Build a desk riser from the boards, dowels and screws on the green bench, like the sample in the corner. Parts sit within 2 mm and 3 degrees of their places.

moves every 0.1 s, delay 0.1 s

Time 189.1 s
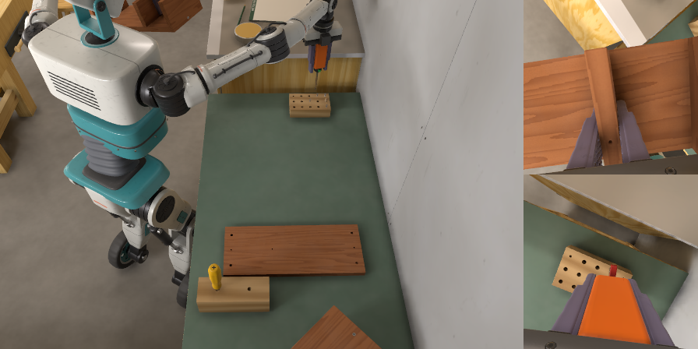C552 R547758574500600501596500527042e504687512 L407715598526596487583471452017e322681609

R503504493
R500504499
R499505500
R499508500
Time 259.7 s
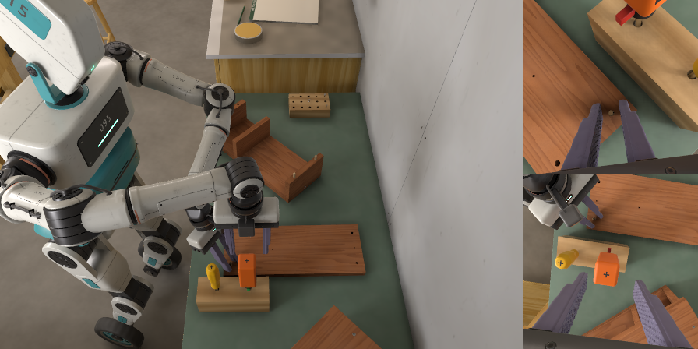C552 R488727374500600500600500501064e416662354 L474790396533592478444500417024e466714484

hold
L500500500500500500500
hold
L500500500
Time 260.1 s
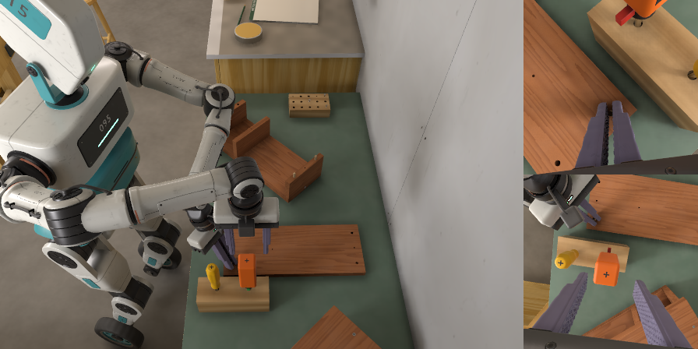C552 R488727374500600500600500501064e416662354 L474790396532592479444500417006e466714483

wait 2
L500497500
L500494500499500501500
L501487500498499503500
L502481499497499504500
L502476500496500505500
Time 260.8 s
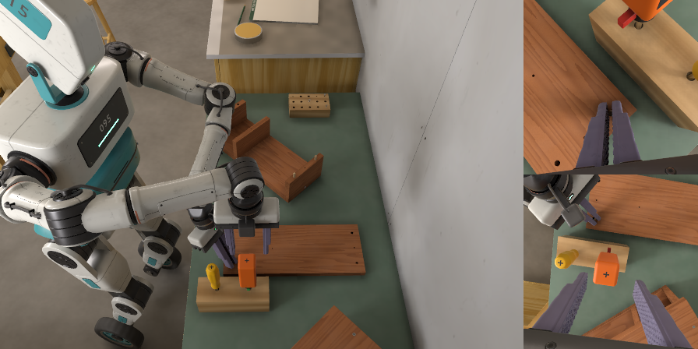C552 R488727374500600500600500501064e416662354 L474787396530593478445498417006e467713484

L503471500495500506500
L504466501494499507500
L505463501492498508500
L507461501491498508500
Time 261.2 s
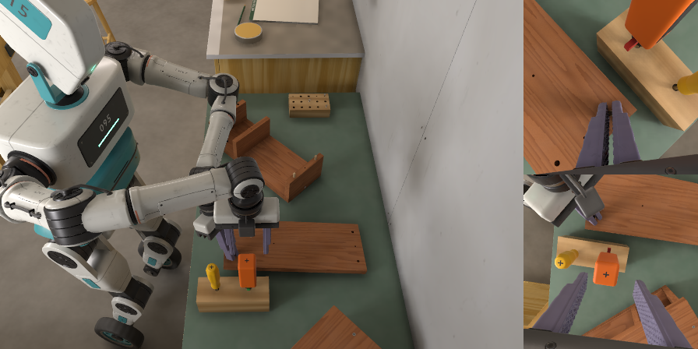C552 R489727374500600500600500501064e416662354 L475775397521594472446487417006e469709490

L509458501490498509500
L511454502488497509500
L514453503487495510500
L517452504487494510500
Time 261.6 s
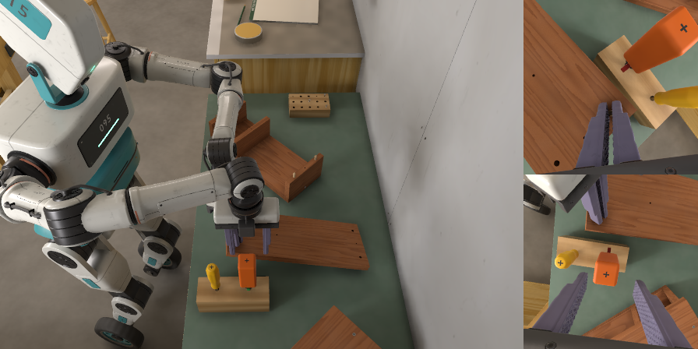C552 R488727374500600500600500501064e416662354 L479757397509590458452467419006e471705500

L520452505486493511500
L523452506484492511500
L525453507484491511500
L528455508484489511500
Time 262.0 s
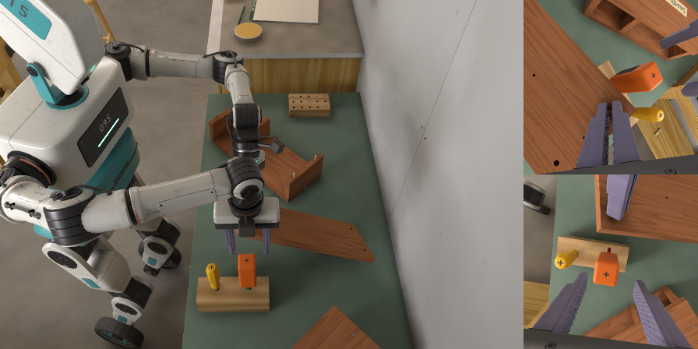C552 R488727374500600500600500501064e416662354 L488736399499580440468443424006e472704510

L530456508484488511500
L532459509484487511500
L533461510484486512500
L535465512485484512500
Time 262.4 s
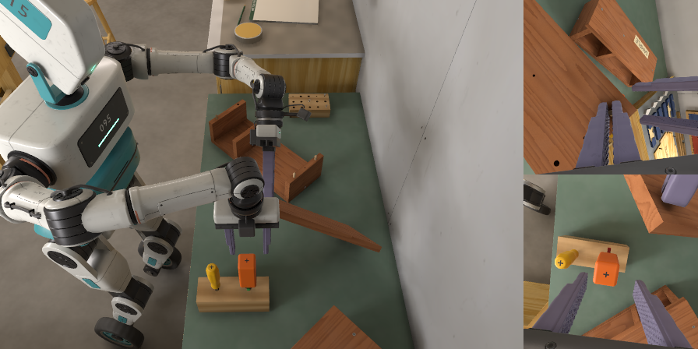C552 R489727374500600500600500501064e416662354 L501718403498563422493422437006e471705517

L536469512486483511500
L537473512487483511500
L535476512488483511500
L535479512489482511500
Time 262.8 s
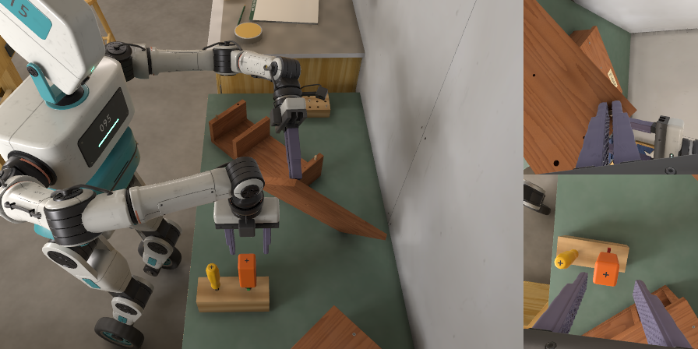C552 R489727374500600500600500501064e416662354 L518704408509546412522413457006e471706522

L533483512490483511500
L532486512491483510500
L530489512492484510500
L527491511493485509500
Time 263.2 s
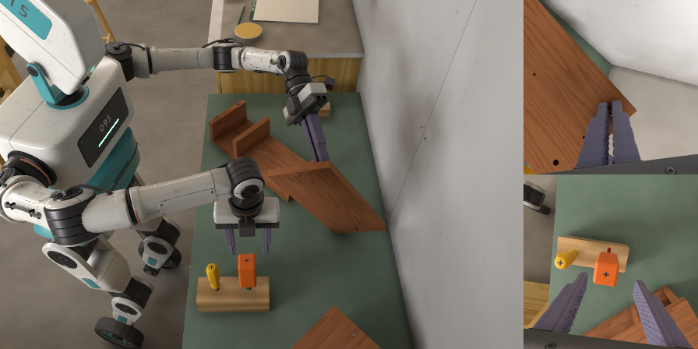C552 R489727374500600500600500501064e416662354 L535697414528536411548414481006e470705525

L524492509495486508500
L521492508496487507500
L518490507496489506500
L514487507497491505500
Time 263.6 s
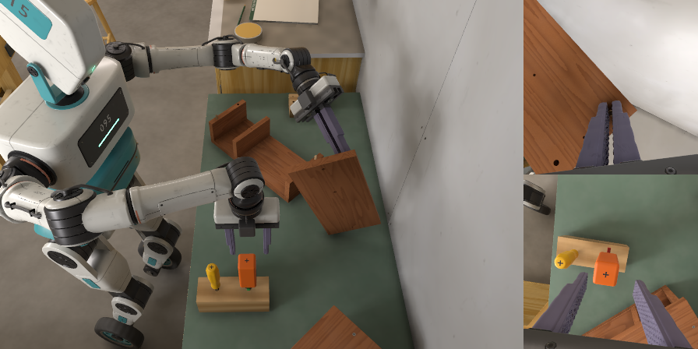C552 R489727374500600500600500501064e416662354 L545695418541535416560420496006e470703525

L510486505498494503500
L506485503498496501500
L503486502498497500500
L501486501
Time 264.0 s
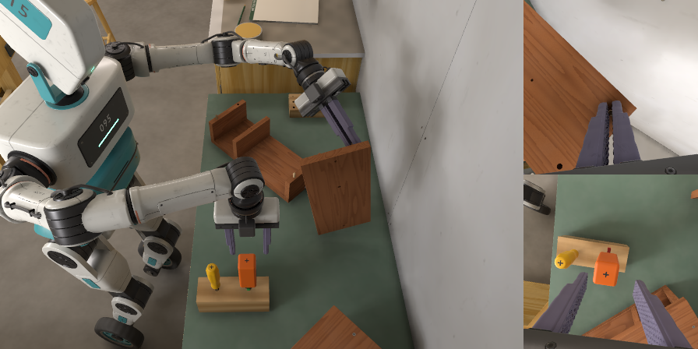C552 R489727374500600500600500501064e416662354 L550691420547535419565424505006e471699523

L499488501499500500500
L499490501
L499492500
hold
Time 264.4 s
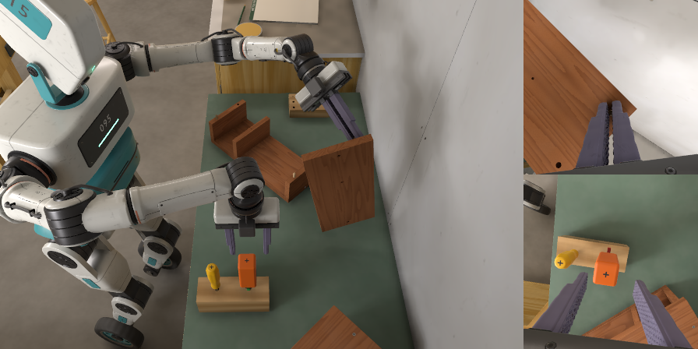C552 R489727374500600500600500501064e416662354 L551687420548535420565424506006e471697522

hold
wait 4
L499497501
L498496501
hold
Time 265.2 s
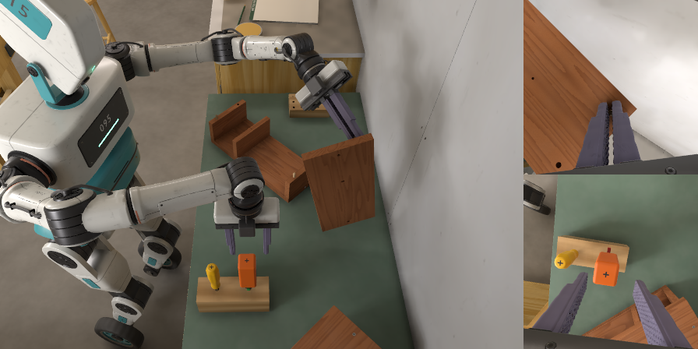C552 R489727374500600500600500501064e416662354 L551686420548535419565424506006e471697522

hold
hold
R500499503501500499500
R501499506503499498500
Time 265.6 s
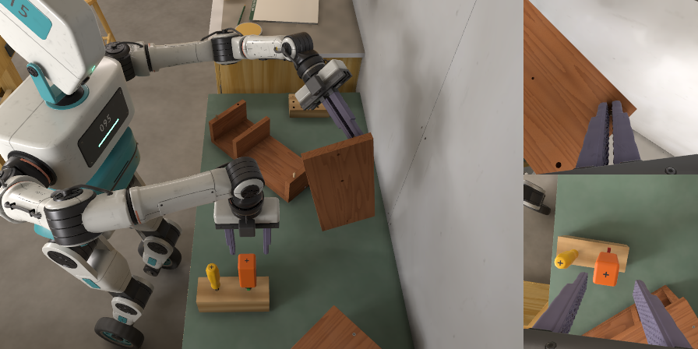C552 R489727374500600500600500501064e416662354 L550686420548535420565424506006e471696522

R501498509505498497500
R502498511507498496500
R503498514509498495500
R503497518510498494500
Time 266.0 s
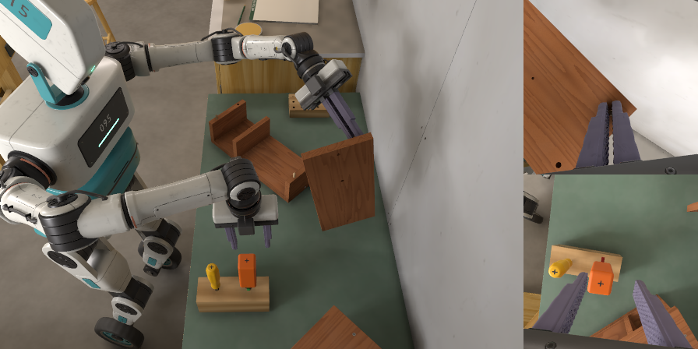C552 R490727378505599509600495504064e414662352 L550686420548535419565424506006e471696522

R504496521512497492500
R505495524514496491500
R506493526515496490500
R506491528517497488500
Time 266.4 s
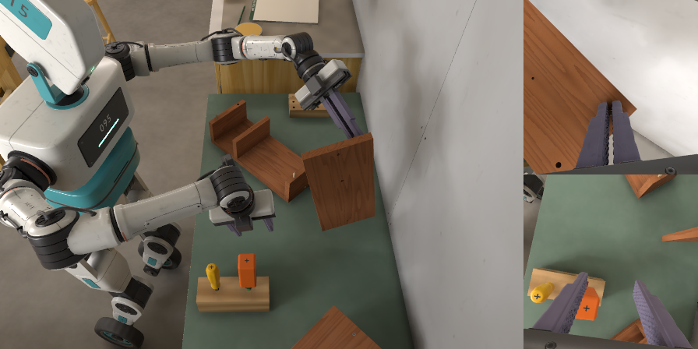C552 R492725388516595528598482507064e411665346 L550686420548535419565424506006e471696522

R506489529518497487500
R506488529518497486500
R506486528518497486500
R506485526518498486500
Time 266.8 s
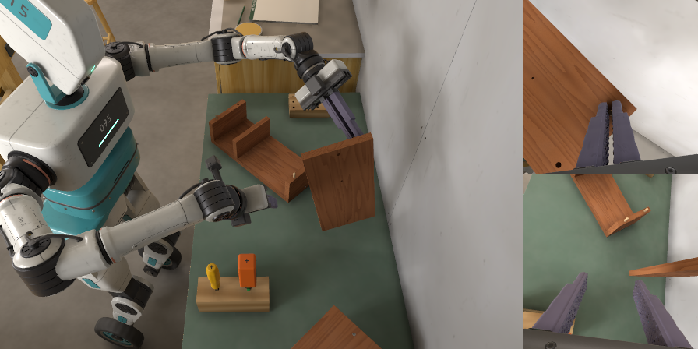C552 R495720401532579553592461503064e405671337 L550686420548535419565424506006e471696522

R506484523517500485500
R505483520516501484500
R504482518516502483500
R503483515515503483500
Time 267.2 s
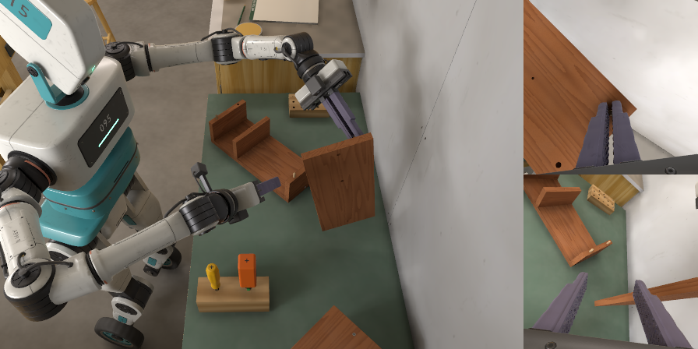C552 R498713411548554569580441491064e400680330 L550686420548535419565424506006e471696522

R503485512512504482500
R503487510510505482500
R502490507508506483500
R502494504506508483500
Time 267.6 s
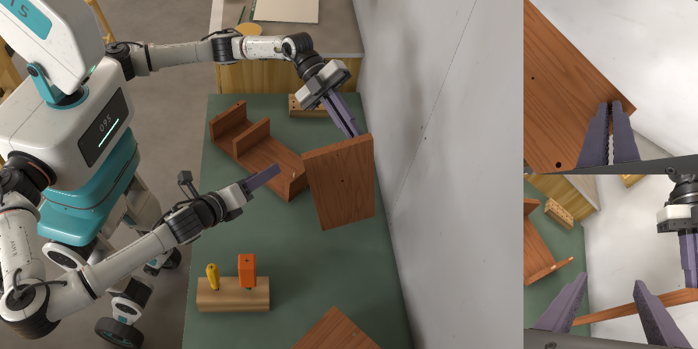C552 R500707416563526573561425474064e395689325 L550686420548535419565424506006e471696522

R501498503503509483500
R500500501500509483500e501481503
R500504500497510484500
R501509497493511485500
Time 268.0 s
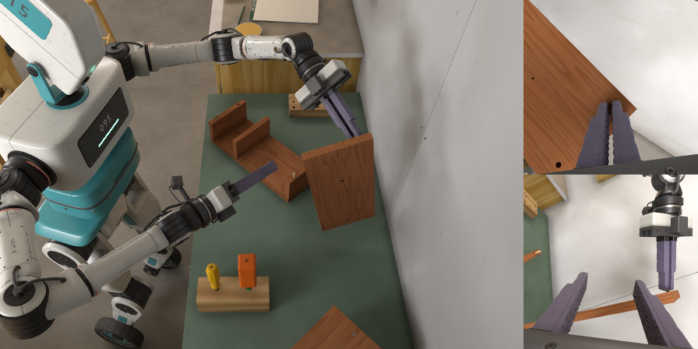C552 R500707417577506564536413466064e393687324 L550686420548535419565424506006e471696522

R501512495490511486500
R501515495488511487500
R502517496485511489500e515502509
R502518497483511490500e513511505
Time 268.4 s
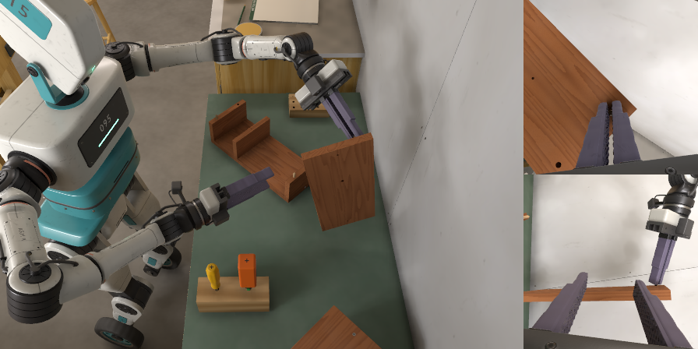C552 R501714415587498550511403477064e399681329 L550686420548535420565424506006e471696522

R501519497482510490500e513516505
R501518497481509490500e512516505
R501517499481508491500e512514506
R501516500480507492500e513514509
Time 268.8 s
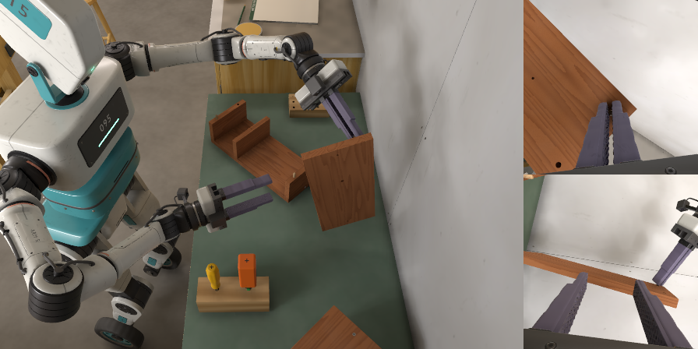C552 R502722414593497538495400505064e405687332 L550686420548535420565424506006e471696522

R500516500479507492500e513509509
R499514500479507491500e513512510
R498513501480506491500e511516509
R498512502480506492500e508519506
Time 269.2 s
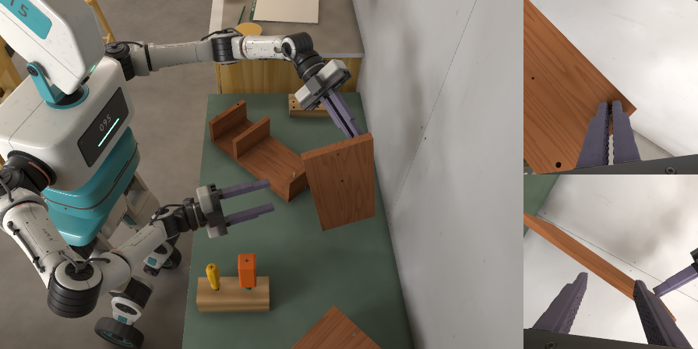C552 R502729414596496529485408536064e410692335 L550686420548535419565424506006e471696522

R497510502480506491500e508518506
R495508503479505491500e509513509 Le500498502
R494508504479505491500e506517507 L496497501
R494507505480504490500e506517508 L492496503
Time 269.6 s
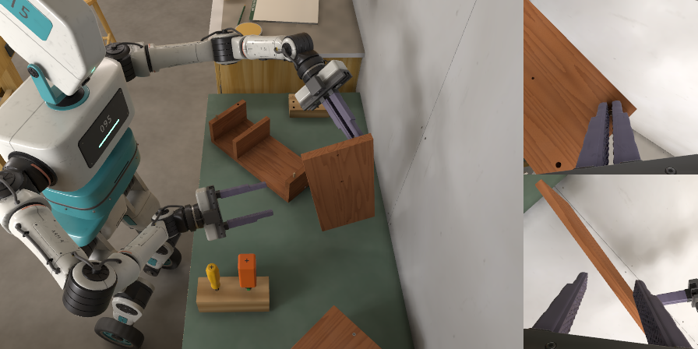C552 R501733415597491523478427564064e414699339 L550686420548535419565424506006e471696522

R494507505480504490500e506515508 L486498504499499500500
R494505507480504490500e505516508 L481497504
R493505507481504491500e504513506 L476498505
R493503506483503492500e502512505 L474498506499499500500
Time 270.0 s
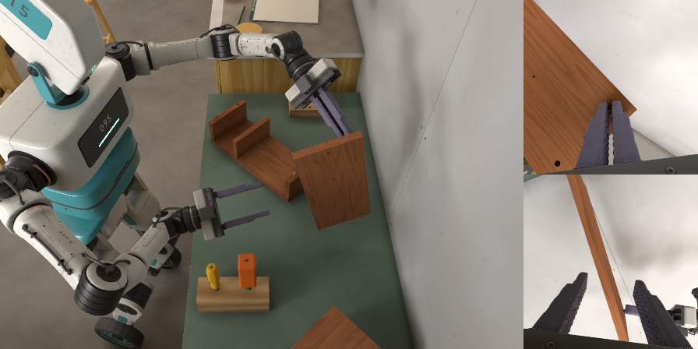C552 R498737418596483521473454585064e417707342 L544685422549535420565424507006e470697527

R494503505485502492500e499515503 L474498506
R494503505487502493500e500511503 L474497505500499500500
R495502505489502494500e502508505 L474497505
R496501504490501495500e499508502 L474497506499499499500
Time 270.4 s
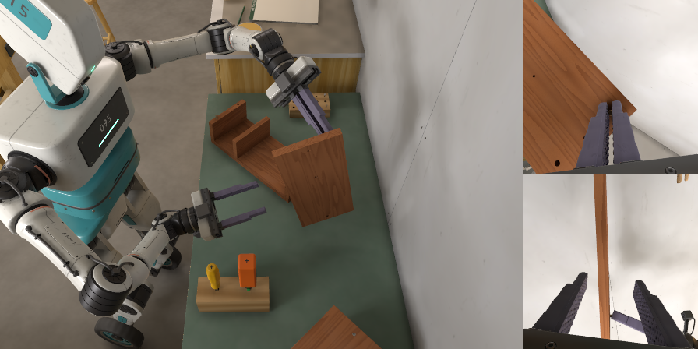C552 R496738420595477522473477593064e417712344 L532686424551535421565424508006e467697535

R497501503492501496500e497508499 L476497506
R497501502495501497500 L478497504499499500500
R498501502497501498500 L483497503
R499500501498500499500 L488497503
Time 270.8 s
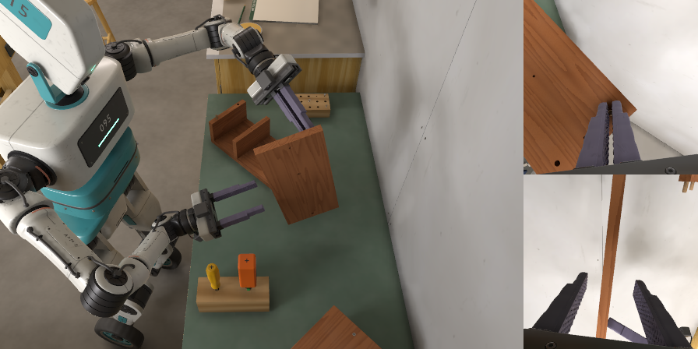C552 R495739421594474523473489596064e417715345 L522686426552535422565424509006e465697541

L494498502
hold
R499500500
L499497500499500499500
hold
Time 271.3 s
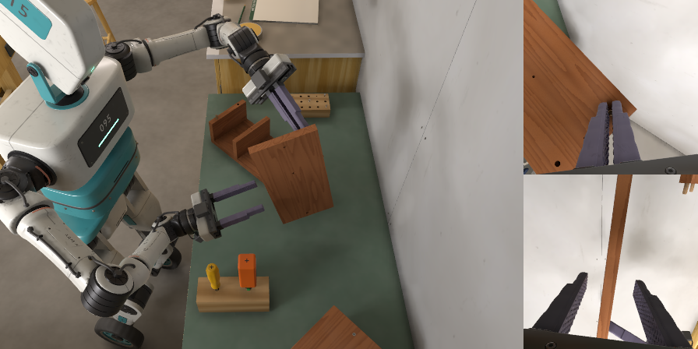C552 R494739421594473523473490596064e417715345 L520686427552535422565424509006e464697543

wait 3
R499499500
hold
hold
R507496502499501500500
R516493503499502501500
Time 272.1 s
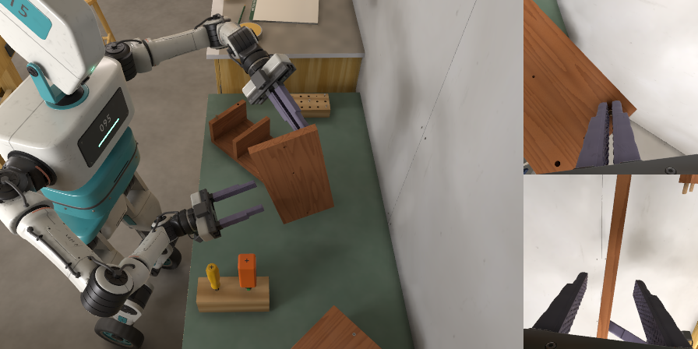C552 R494739421594473523473490596064e417715345 L520685427552535422565424509006e464697543

R527491506
R535490508
R540489509499500501500
R540489509
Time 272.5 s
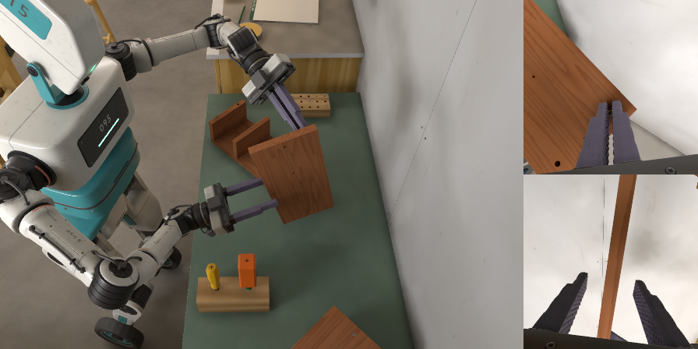C552 R506735424594474522475490596064e420713349 L520685427552535422565424509006e464697543

R534490508
R526493506
R514496504e506496509
hold
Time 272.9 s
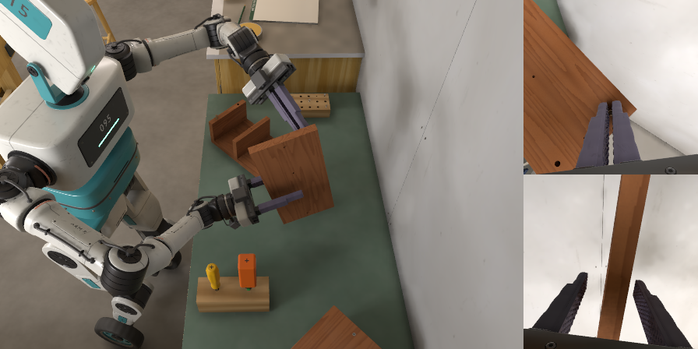C552 R521731427594475522475491597064e425711355 L520685427552535422565424509006e464697543

hold
hold
R499499499500500500460
R499499500500500500460
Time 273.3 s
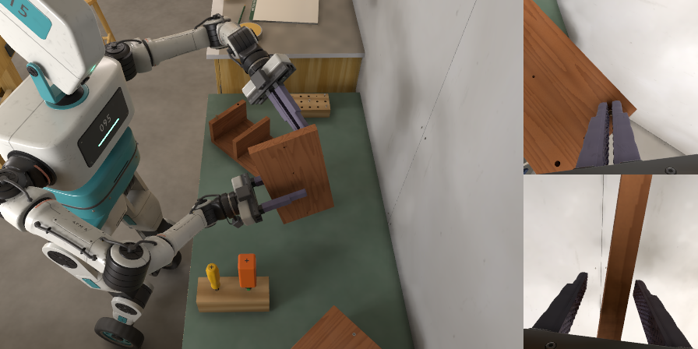C552 R522731427594475522475491596064e426710356 L520685427552535422565424509006e464697543

R499499500500500500460
hold
R500499500500500500460
R500500500500500500460
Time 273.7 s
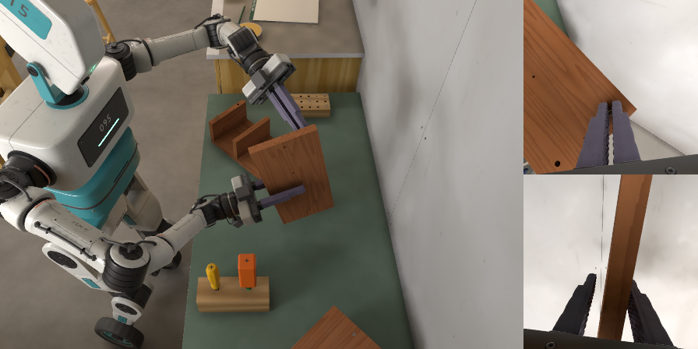C552 R522731427594476522475491596029e426710356 L520685427552535422565424509006e464697543

hold
hold
hold
hold
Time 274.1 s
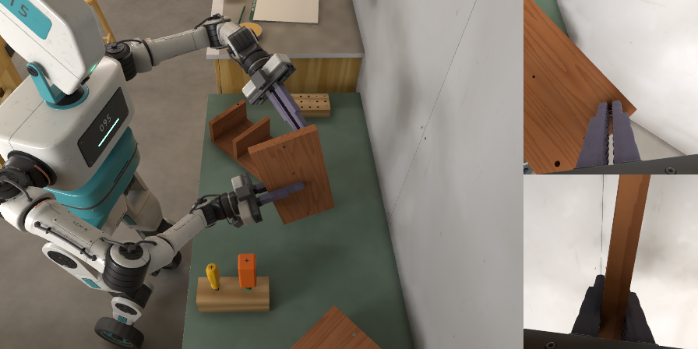C552 R522731428594476522475491596018e426710356 L520686427552535422565424509006e464697543

hold
R499499500
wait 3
L500499500500499500518
hold
hold
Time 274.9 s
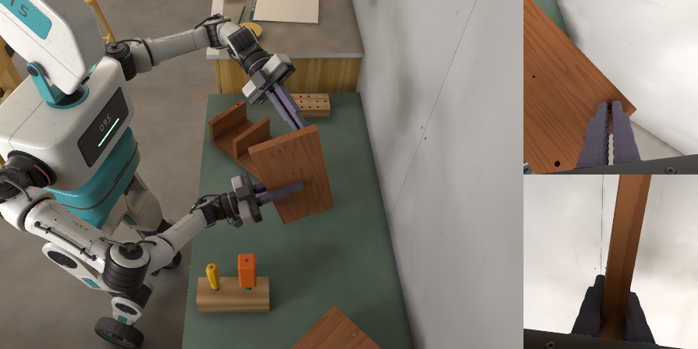C552 R522731428594476522475491596018e426710356 L520686426552535422565424509006e464697542

hold
hold
R500494500
L498502504
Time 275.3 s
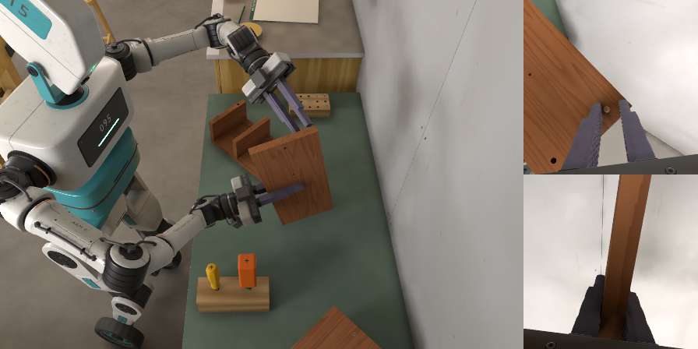C552 R522732427595477522475491597018e425711356 L520685427553535422564424510024e464697542

L497501510
L495499516
L493498520
L493502525503501500500
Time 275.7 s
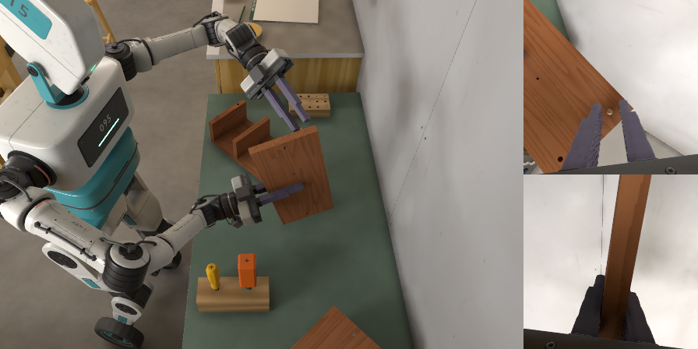C552 R522731427595476522475491596018e426710356 L519685432553535422565424510024e463697546

L494510529507502502500
L494520535512502504500
L494529542519503506500
L493534547523505507500
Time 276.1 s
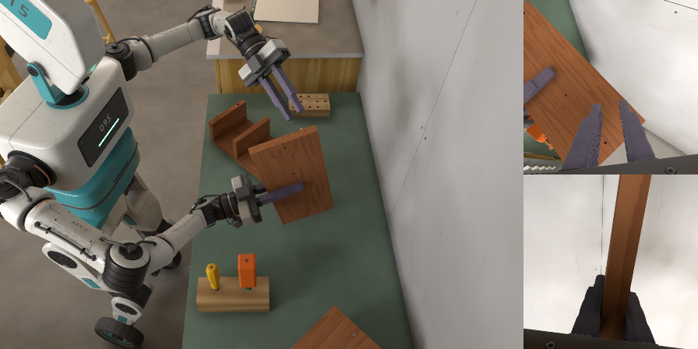C552 R522731427595476522475491596018e426710356 L517691446549547427567426498024e457697554

L493536549524505508500e492491509
L493538550524505508500e493493508
L493536550523506508500e496494504
R498498503498500498500 L492536551523507509500
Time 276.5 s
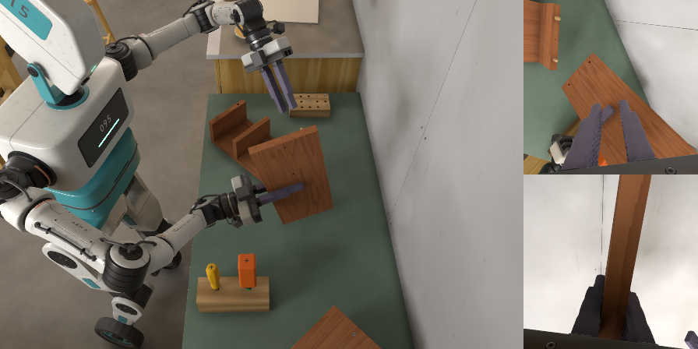C552 R522731427595476522475491596018e426711356 L514707468537575445574441468024e453694559

R495499508495499498500 L492536551523507510500
R490498517489499498500 L493535552523507511500
R484497527482498497500 L492534552522508511500
R479498534478497496500e508483511 L492533551521508511500
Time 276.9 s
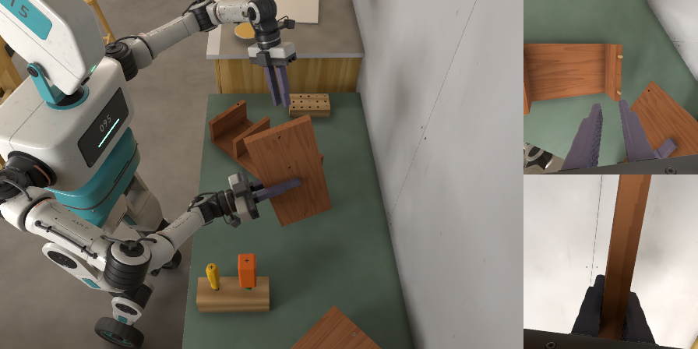C552 R519731433594477526474505597018e426709357 L510723491518594472576468443024e452693560

R478499536477497495500e509482514 L492531549520507511500
R478499536477497494500e509485517 L494524539517506509500
R478499536477496493500e508485517 L496516526511504506500
R478498536477496493500e509482519 L498508513506502503500
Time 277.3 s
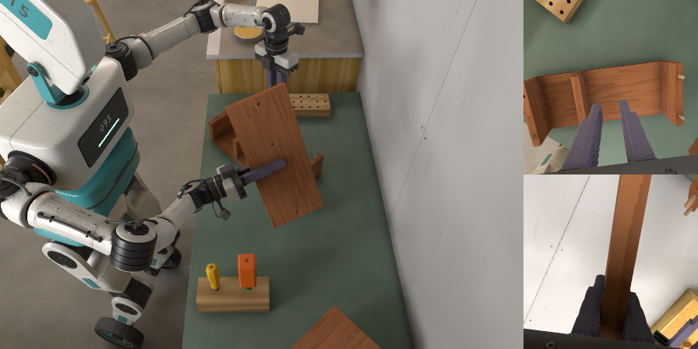C552 R509732449591482538472541587018e430702362 L508735510502600496571496430024e453694559

R478499536477496492500e508481522 L498503505503501501500
R477501536478495492500
R478504534478495491500e505494519
R479510533478494490500e504502517
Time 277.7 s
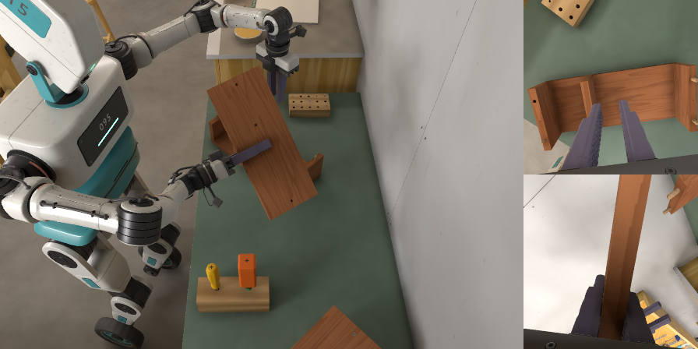C552 R498734466586489550475576560018e434694374 L507737512500600500570500429024e454694559

R480514532479494490500e504502517
R481520529479494489500e504509516
R482525527479494489500e502519510
R484528525480493489500e501522509 L500500500
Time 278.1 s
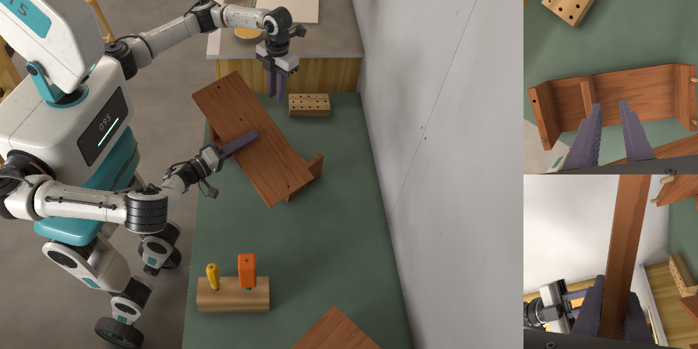C552 R491741478580494560484593532018e435695380 L507736512500600500570500429024e454693559

R485528523481493489500e500522507
R486523519484494490500e499521504
R489517514489496492500e498520500
R494509508494497495500e498514499
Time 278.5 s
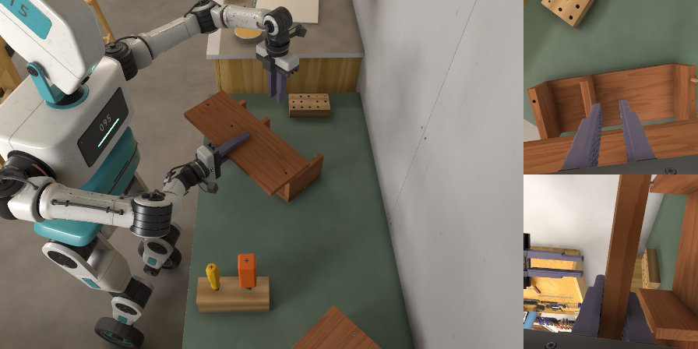C552 R484753488573499568497600504018e435705383 L507737512500600500570500429024e454694559

R498503503
R500499500500500500500
hold
hold
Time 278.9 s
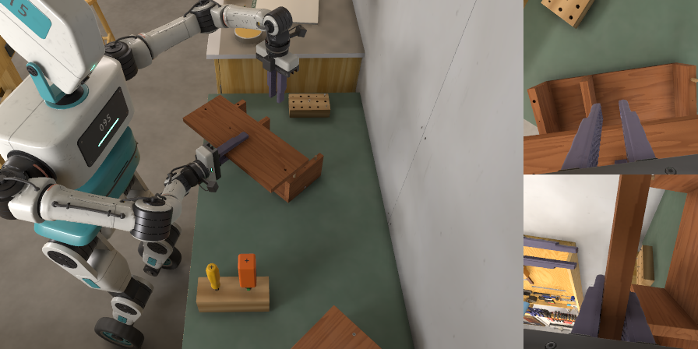C552 R484755489572501570500600500018e435709383 L507736512500600500570500429024e454694559

hold
R507498508e499508502
R516498516e499513508
R523499523e498519513
R527500527501501499500e496523517
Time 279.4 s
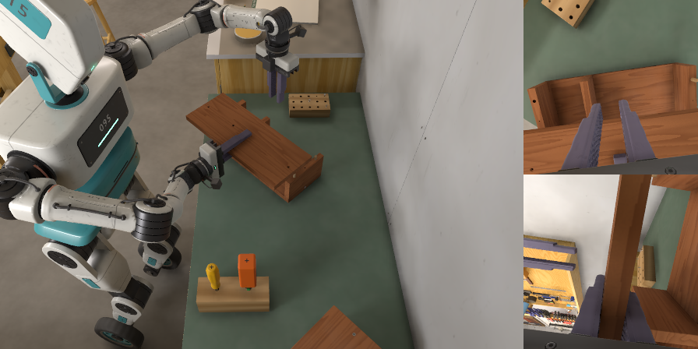C552 R487755492572500570500600500018e435711384 L507736512500600500570500429024e454694559

R526501525e494526518
R521504521e494522518
R512508512e495517513
R503509504e495514505
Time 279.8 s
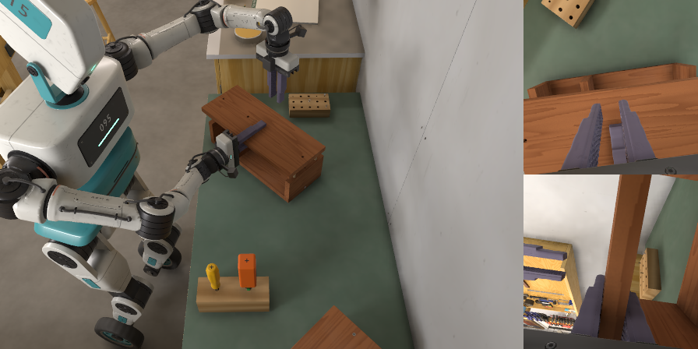C552 R498757503572500569500600500018e433721393 L507736512500600500570500429024e454694559

R499505501e497508501
Re499502500
hold
hold
